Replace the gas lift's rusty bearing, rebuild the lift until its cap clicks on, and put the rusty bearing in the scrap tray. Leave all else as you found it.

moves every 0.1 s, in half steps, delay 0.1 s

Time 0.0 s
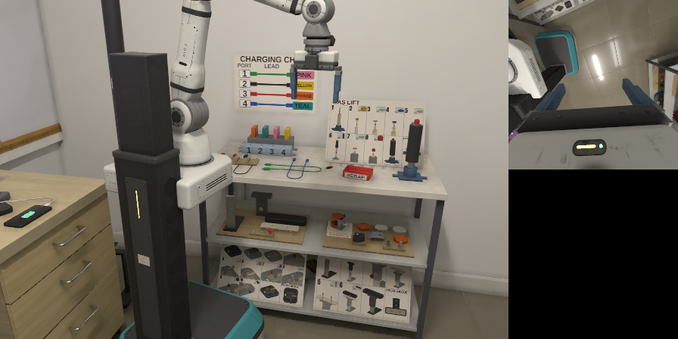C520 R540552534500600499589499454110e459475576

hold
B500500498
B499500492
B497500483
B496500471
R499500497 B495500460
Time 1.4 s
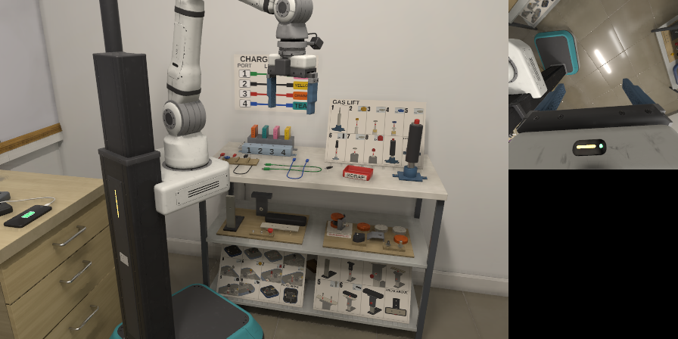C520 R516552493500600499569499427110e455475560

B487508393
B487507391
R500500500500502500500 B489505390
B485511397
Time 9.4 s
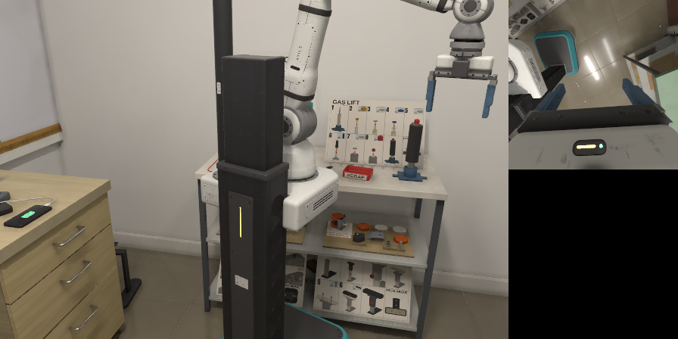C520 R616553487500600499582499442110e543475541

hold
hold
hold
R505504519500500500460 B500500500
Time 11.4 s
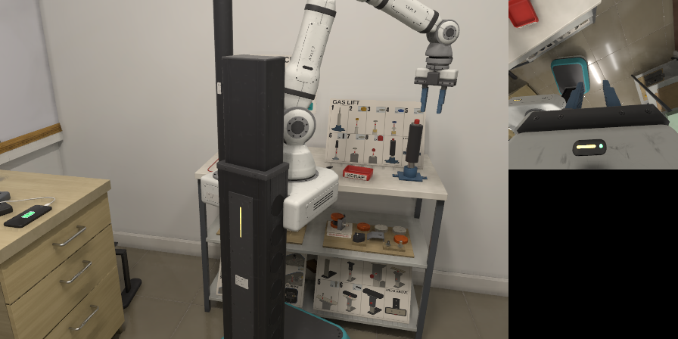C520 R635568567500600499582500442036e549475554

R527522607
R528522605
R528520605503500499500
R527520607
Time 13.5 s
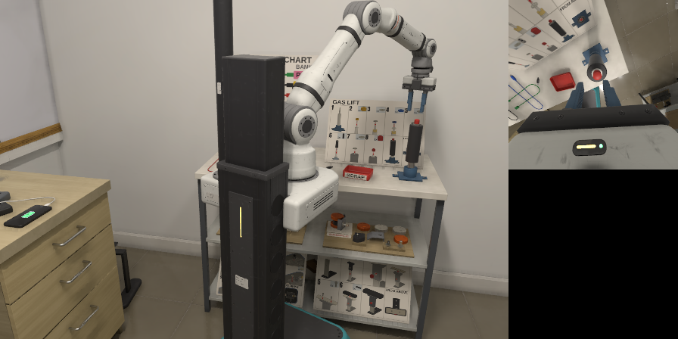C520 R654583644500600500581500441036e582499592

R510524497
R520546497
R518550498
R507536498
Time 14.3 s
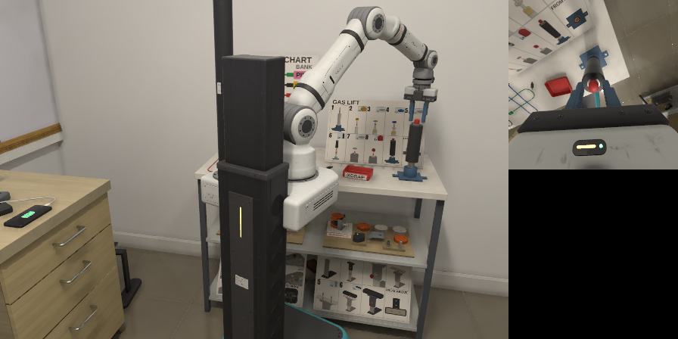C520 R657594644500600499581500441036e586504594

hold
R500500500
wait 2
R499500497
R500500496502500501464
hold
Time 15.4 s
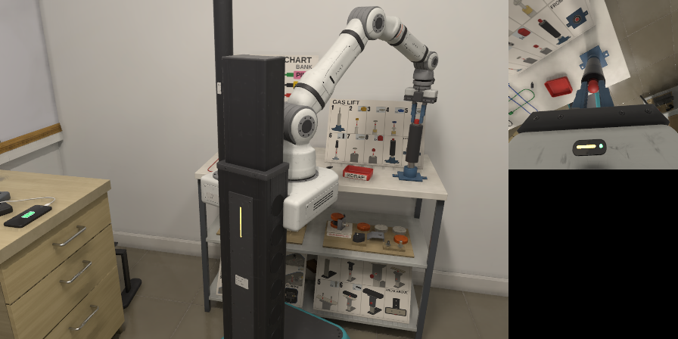C520 R657594644500600500581500441019e586503593

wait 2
R501480498
R500462500
R494446504
R485454511
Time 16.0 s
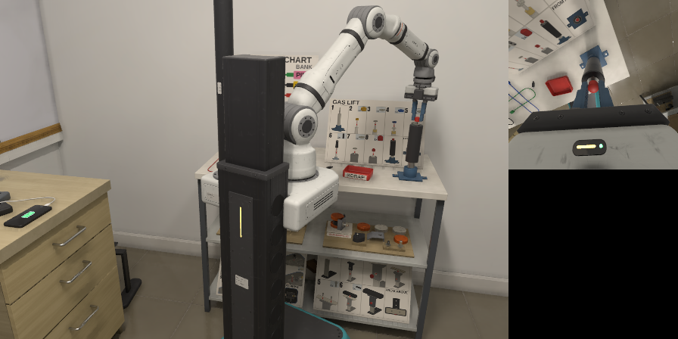C520 R657591644500600500581500441019e586502593

R468484522
R451520533
R442552540
R440572539
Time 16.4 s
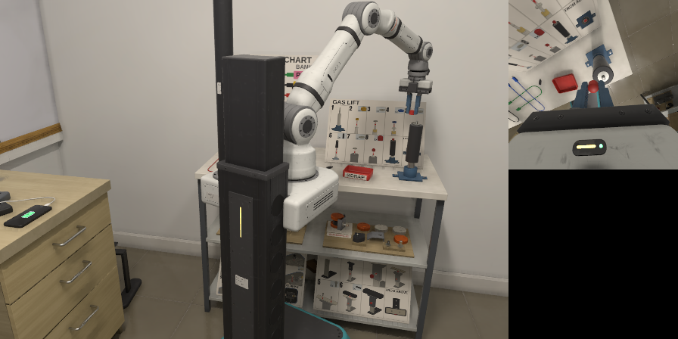C520 R651587648500600500581500441019e581500594

R441584537
R443588536
R448592534
R452594531500502500500
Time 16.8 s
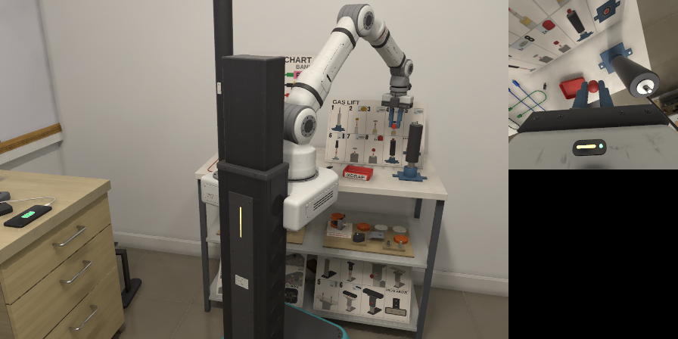C520 R637607657500600500581500441019e579504602

R454594530
R457594528
R460598525
R464600522
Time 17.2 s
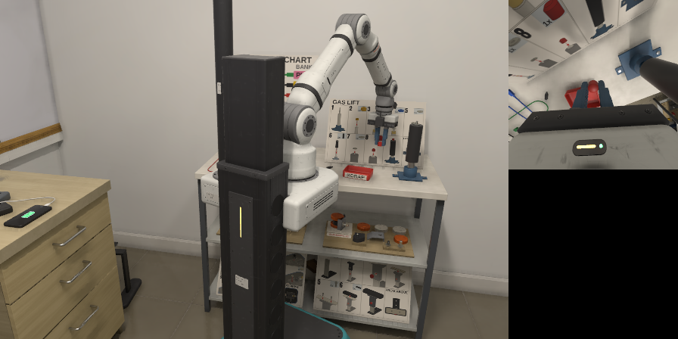C520 R627628664500600500581500441019e580512612

R472596517
R481586510
R492558503
R497532501
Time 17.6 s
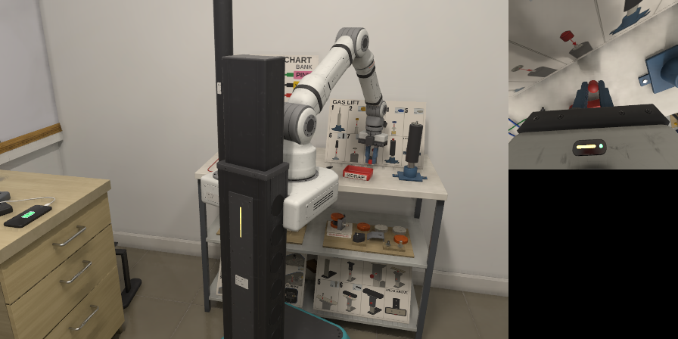C520 R622648667500600500581500441019e582522619

R500514500
R500508500
R500506500
hold
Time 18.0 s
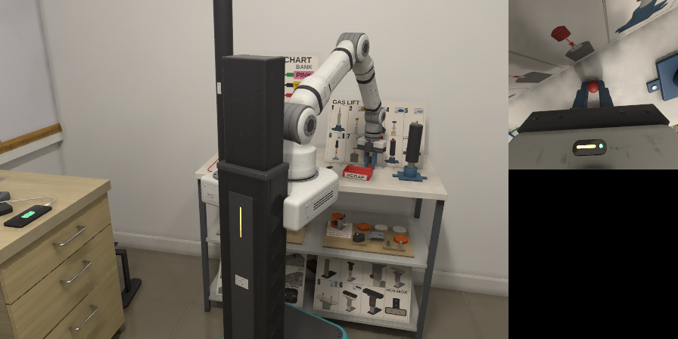C520 R622651667500600500581500441019e583523619

hold
R500500500
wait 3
R500500500500500500517
hold
hold
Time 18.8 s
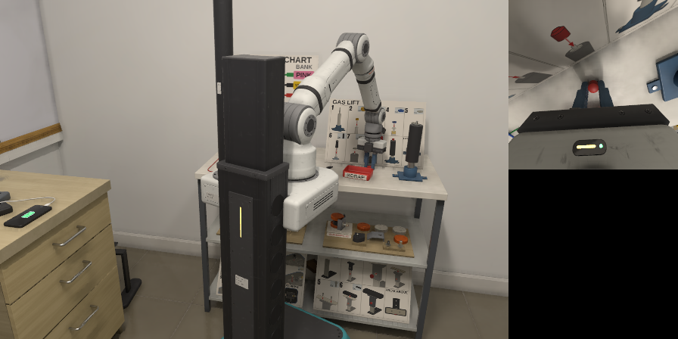C520 R622651667500600500581500441019e583524619

hold
hold
hold
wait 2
R500480500
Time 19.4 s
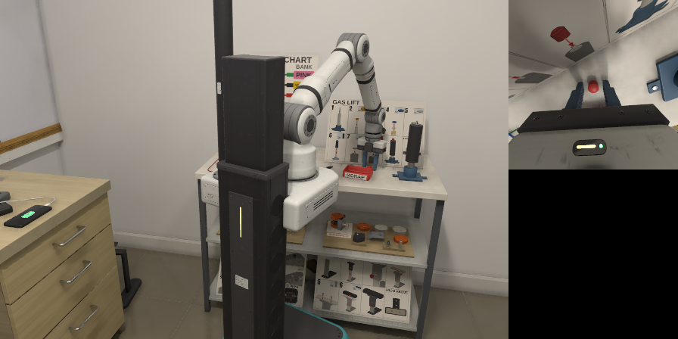C520 R622651667500600500581500441036e583524619

R501456498
R503428497
R507408494
R514400491
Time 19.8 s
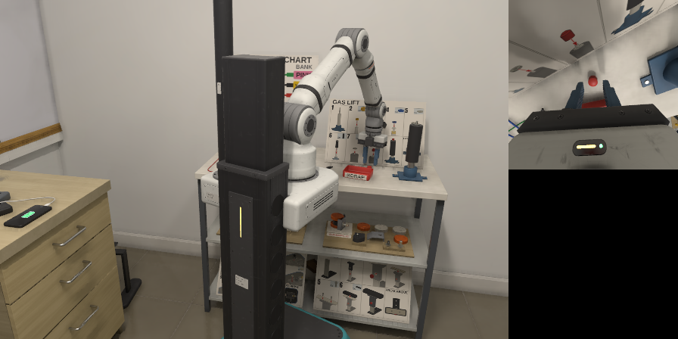C520 R623640667500600501581500441036e580515615

R523400485
R531402482
R535404477
R539406472
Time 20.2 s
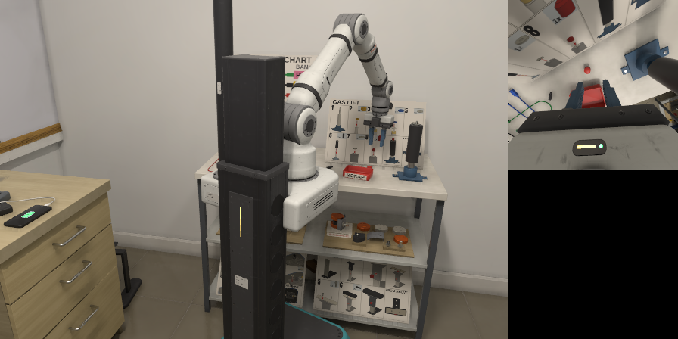C520 R628618663500600500581500441036e577505606

R546410470
R551416468
R557420464
R561426459
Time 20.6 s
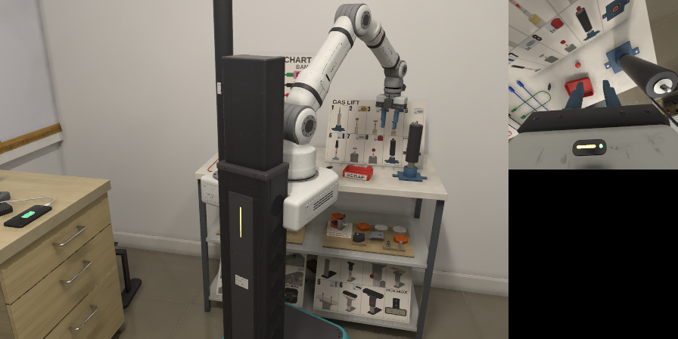C520 R638599657500600500581500441036e578500598

R564432456
R566452457
R565474459
R549510467
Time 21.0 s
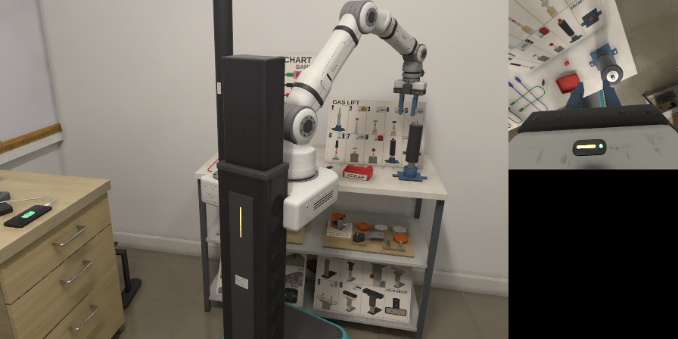C520 R652587647500600500580500441036e583500593

R529536479
R512546492
R503542497
R498528499
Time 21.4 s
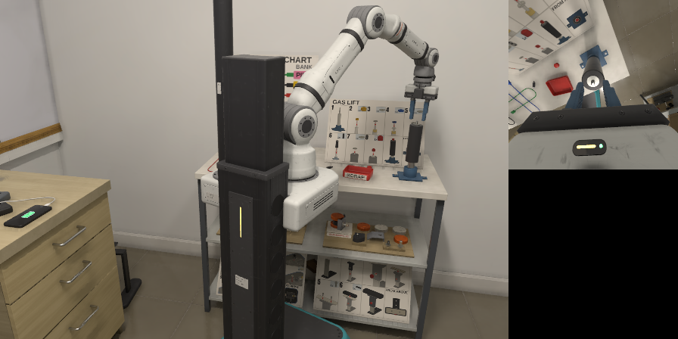C520 R657593644500600500581500441036e586503593

R500514500
R500506500
hold
R500504500
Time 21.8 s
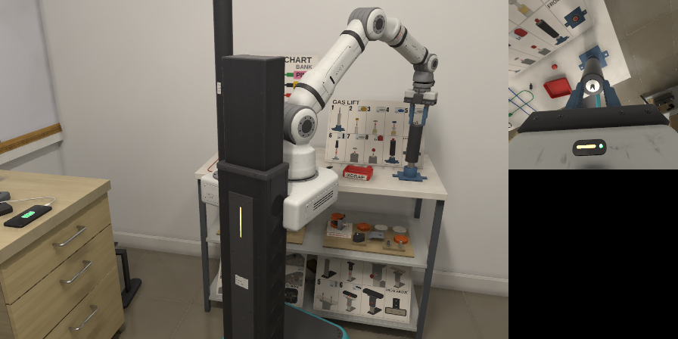C520 R657596643500600500581500441036e587504594

hold
hold
R500502500
R500502500500500500464
R500500500
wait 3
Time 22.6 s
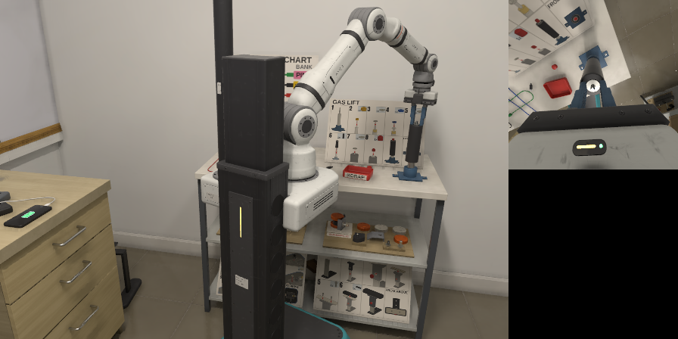C520 R657596644500600500581500441024e587504594

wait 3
R500498500
R500496500
R500490500
R500484500
R500482500
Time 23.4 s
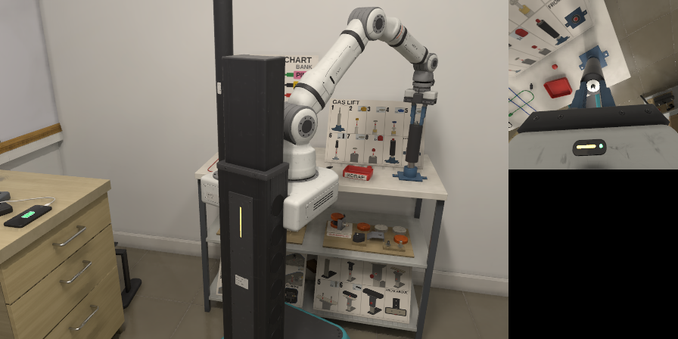C520 R657595644500600500581500441023e586503593

R500484500
R500482500
R498476499
R491468495
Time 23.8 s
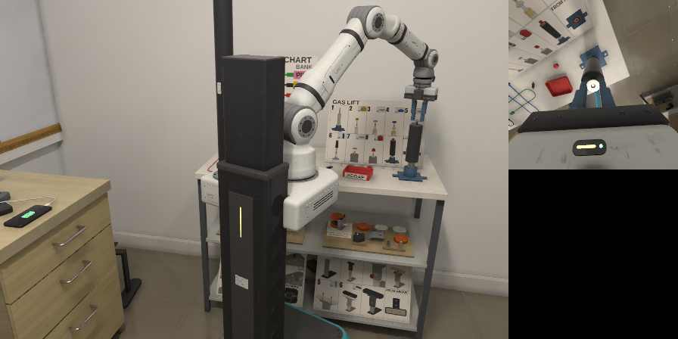C520 R657592644500600500581500441023e586503593

R481464488
R463488479
R448520469
R439550464
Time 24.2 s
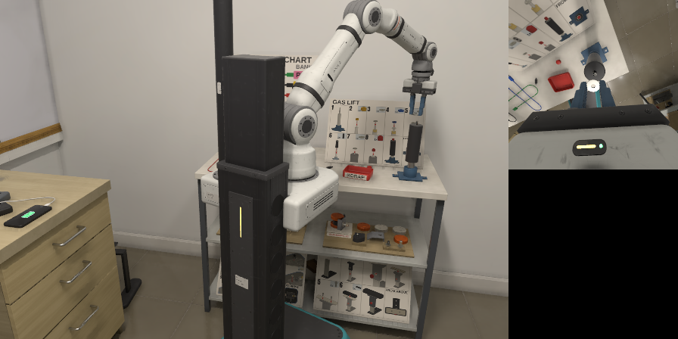C520 R653587641500600500581500441023e582498590

R437568463
R441580464
R448586469
R453590471
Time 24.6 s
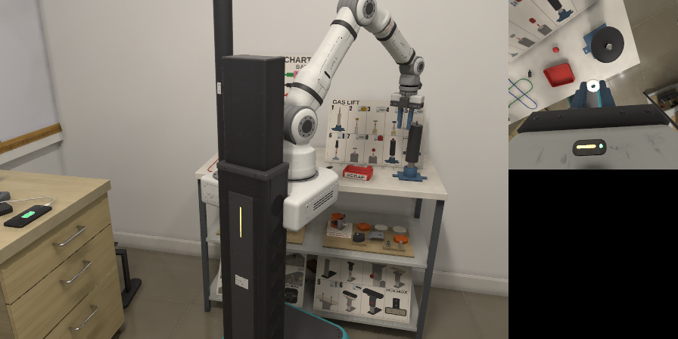C520 R640600634500600500581500441023e576493587

R456592475
R460594476
R466596478
R472600483
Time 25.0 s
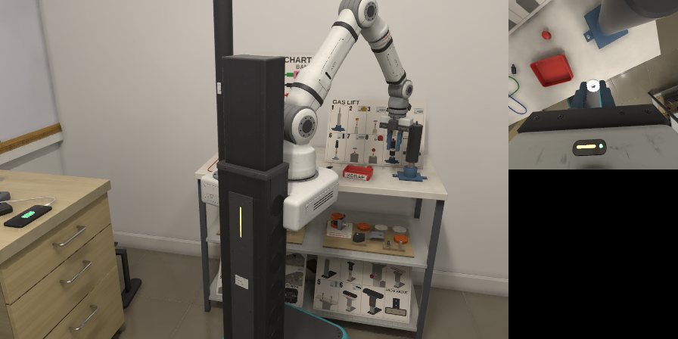C520 R631621628500600500581500441023e579496590

R477600487
R485594490
R491584495
R497558497
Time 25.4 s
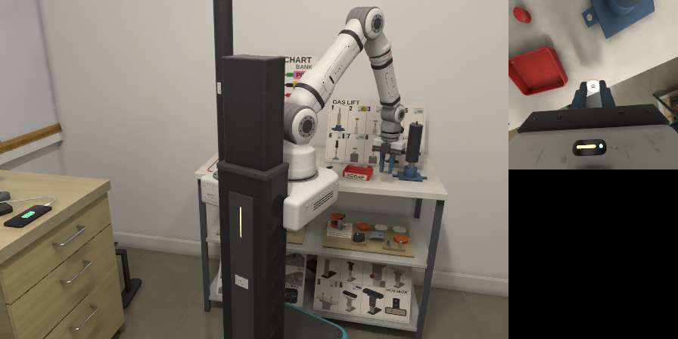C520 R626644625500600500581500441023e589508597

R498532499
R500514500
R500508500
R500506500
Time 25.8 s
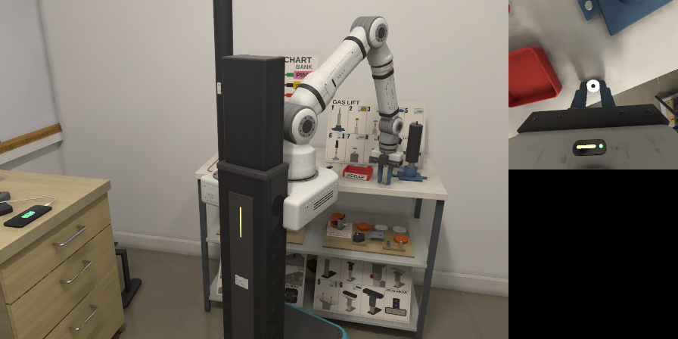C520 R626651625500600500581500441023e591511599

hold
hold
R500502500
hold
R500500500
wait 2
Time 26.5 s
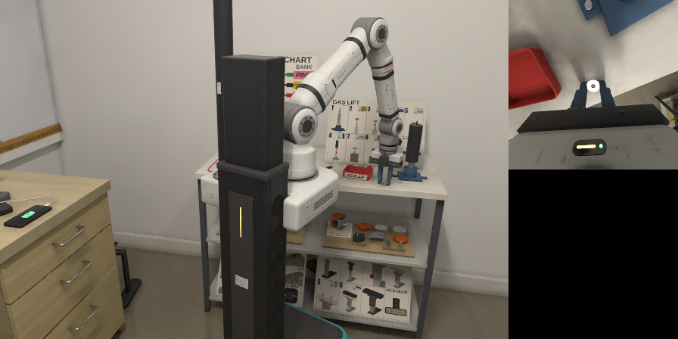C520 R626652625500600500581500441023e591511599

hold
hold
hold
R500500500500500500514
R500500500500500500513
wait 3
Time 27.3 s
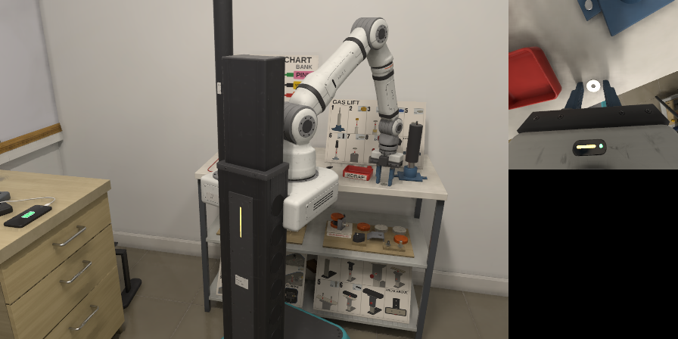C520 R626652625500600500581500441036e591511599

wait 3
R500490500
R500478500500500500528
R502452501
R506428502
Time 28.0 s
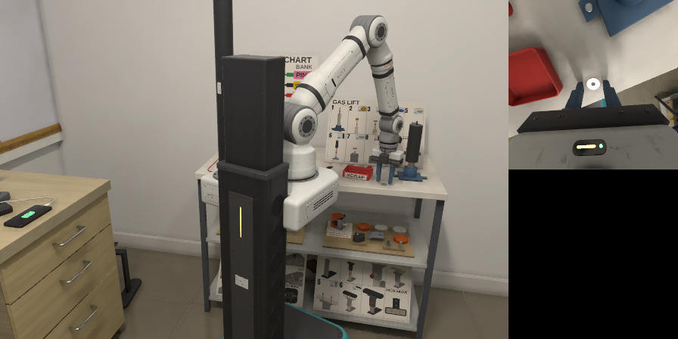C520 R626647625500600500581500441040e589508597

R512408507
R519400512
R526400516
R530402518
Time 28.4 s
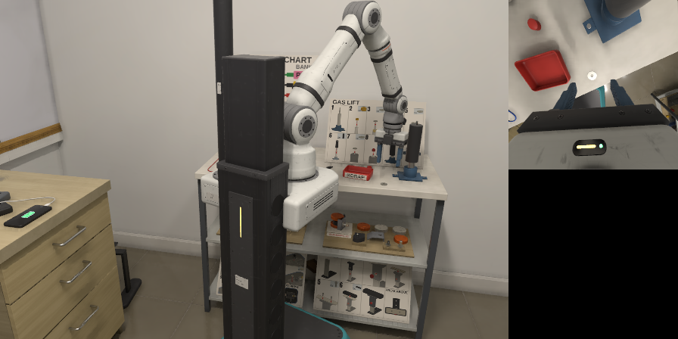C520 R630626627500600500581500441064e580497591

R535404520
R540406524
R545410528
R551412530
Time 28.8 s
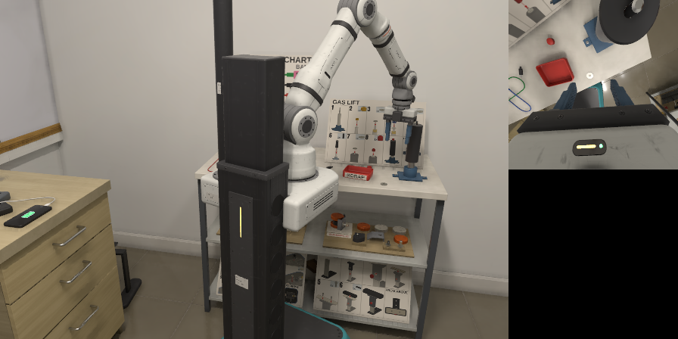C520 R638605632500600500581500441064e577493588

R556416532
R561424536
R563440537
R560462534
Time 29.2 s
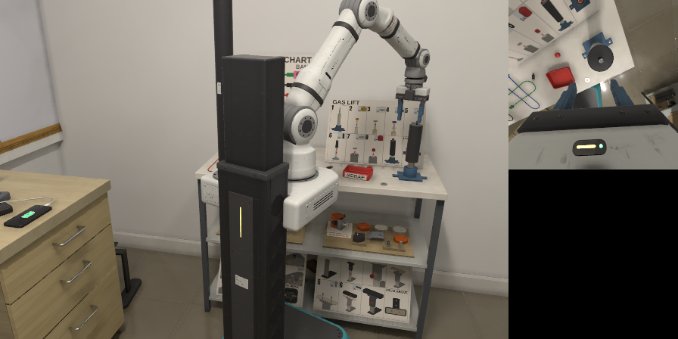C520 R650589640500600500581500441064e580496589

R546498526
R528530517
R514548508
R504552501
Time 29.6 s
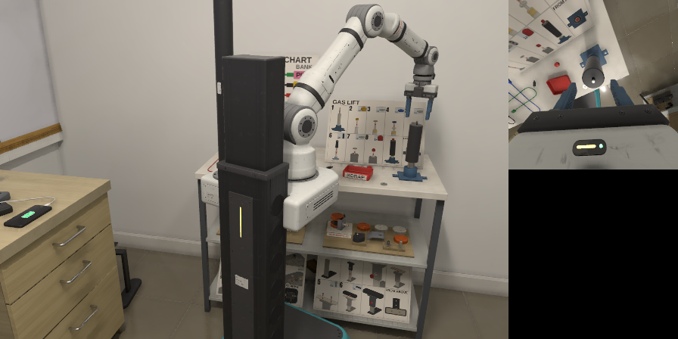C520 R657591644500600500581500441064e585502593

R498552499
R498550499
R500538500
R501526498
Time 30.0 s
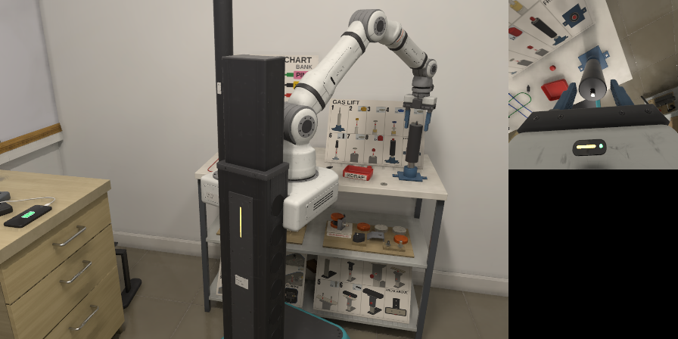C520 R657603644500600500581500441064e588506595

R500516500
R500510500
R500504500
R500502500
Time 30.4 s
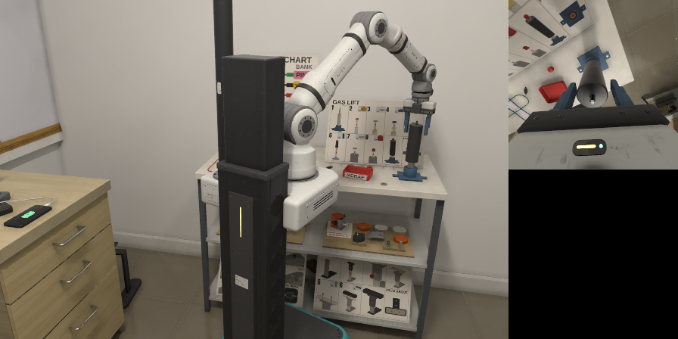C520 R657606644500600500581500441064e589507595

hold
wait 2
R500498500500500500460
R500500500500500500460
R500500500500500500460
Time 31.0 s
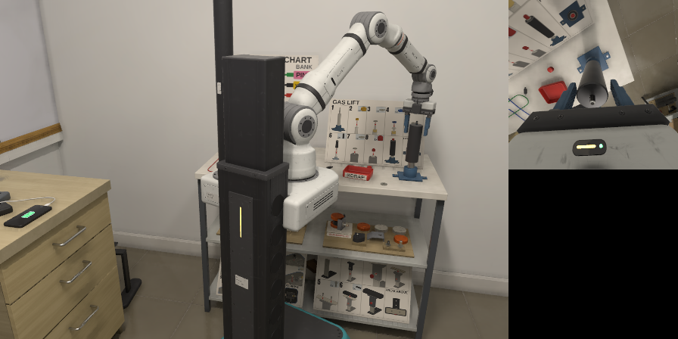C520 R657606644500600500581500441064e589507595

R499500497500500500460
R501498498500500500460
R501498498500500500490
R501498498500500500490
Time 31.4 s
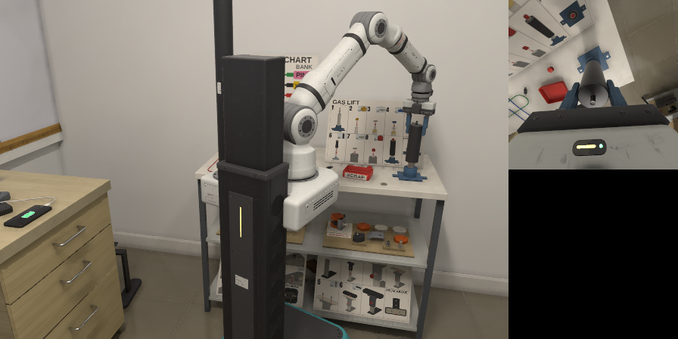C520 R657606644500600500581500441050e589507595

R501498498500500500490
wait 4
R501482498
R501464498
R501438498
R500420500
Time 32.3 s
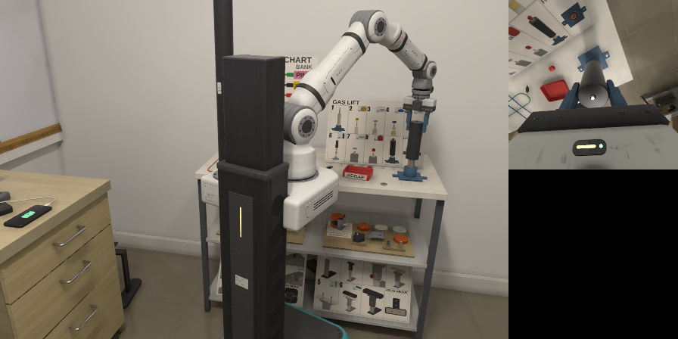C520 R657599644500600500581500441050e588505594

R500406500
R500402500
R500402500
R500404500
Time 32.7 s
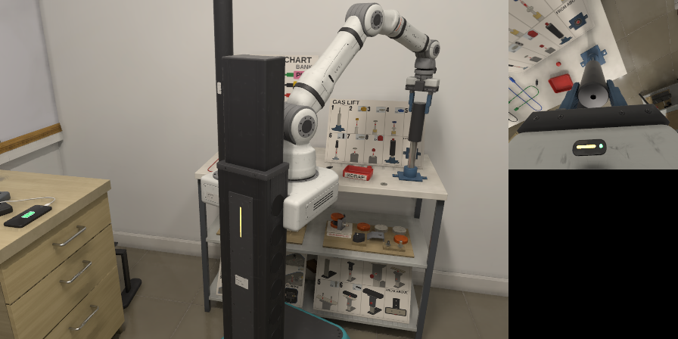C520 R657579643500600500580500441050e584500591

R502404501
R499406502
R490418509
R476436517
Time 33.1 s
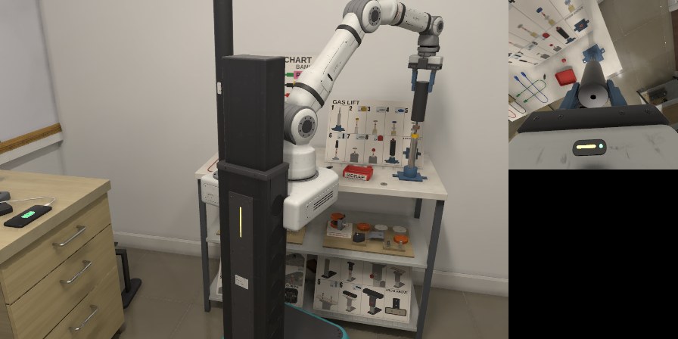C520 R657560644500600500580500441050e581498590

R461472530500498500500
R448510540
R446548541
R447570537
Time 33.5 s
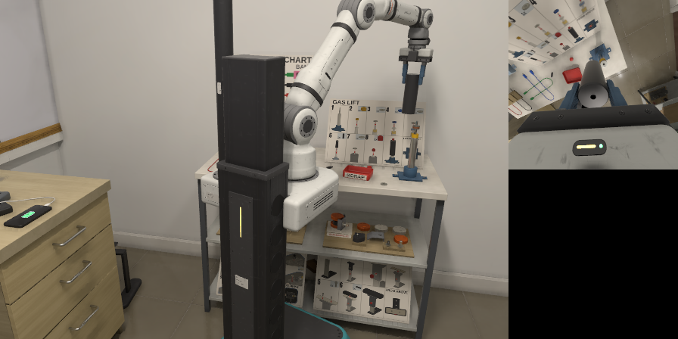C520 R647561652500600500581500441050e576495592

R456584530
R465592523
R474596518
R477596515
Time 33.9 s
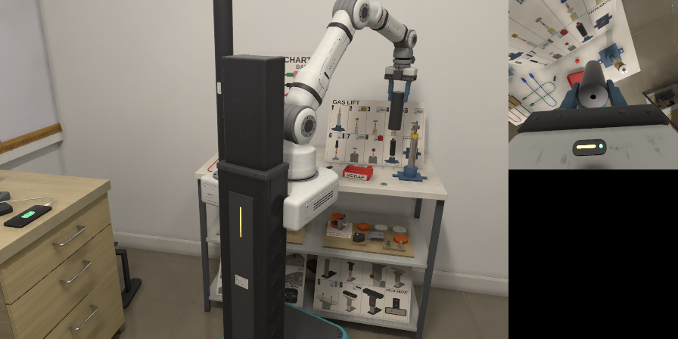C520 R639581658500600500581500441050e575497596

R480598512
R484600509
R490600505
R492598503
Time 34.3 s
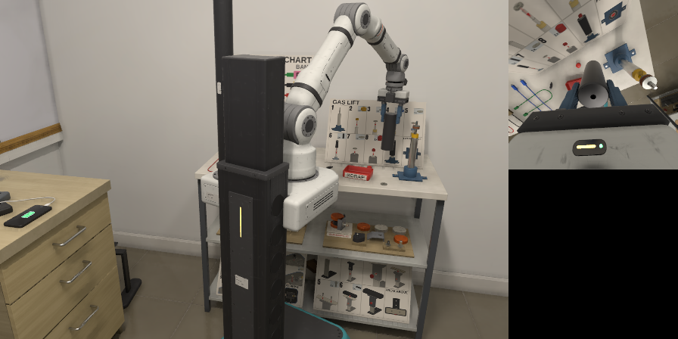C520 R636604660500600500581500441050e578502602

R495592502
R496582499
R498554499
R498528499
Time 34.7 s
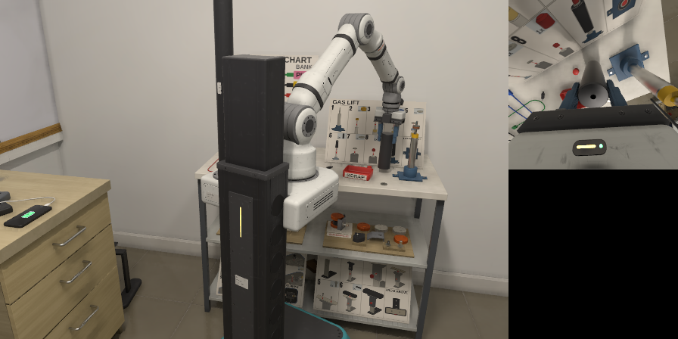C520 R636621660500600500581500441050e582509607

R500512500
R499506497
R501502498500502500500
R498500499
